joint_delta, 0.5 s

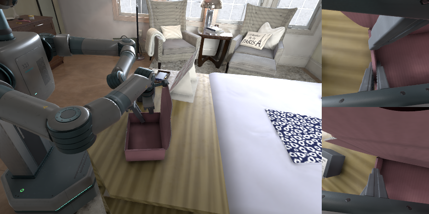R joints 89 30 -88 96 93 -69 61, 645 -30 80, 11 36 -93, 11 -93 -35, 0. L joints 87 12 -96 108 60 -89 101, 598 -26 23, 43 2 -90, 6 -100 1, 8. Torso joints 443. Base. Camera 657 -763 641, 4 81 -59, 100 -2 4

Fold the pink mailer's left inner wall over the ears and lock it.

R488496489497484505501500 L500504501498507501492499 T499
